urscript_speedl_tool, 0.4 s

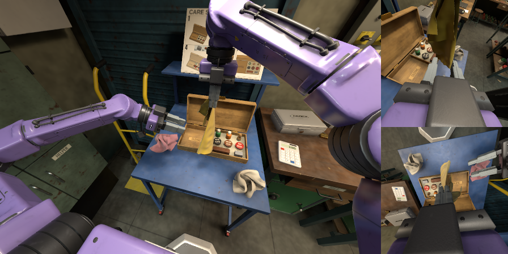R 73 227 350, -1 100 -7, -97 0 22, 2. L -35 336 357, 91 41 1, 2 -1 -100, 35. Base. Camera 1411, 0 69 72, 100 0 0

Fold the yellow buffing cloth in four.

speedl(in_tool([0.000, 0.000, 0.000, 0.00, 0.00, 0.00]), a=5) # right
rq_move(255) # right
speedl(in_tool([0.087, -0.027, -0.016, 0.24, -0.17, -0.11]), a=5) # left
rq_move(160) # left
set_base([0.000, 0.000, 0.000])
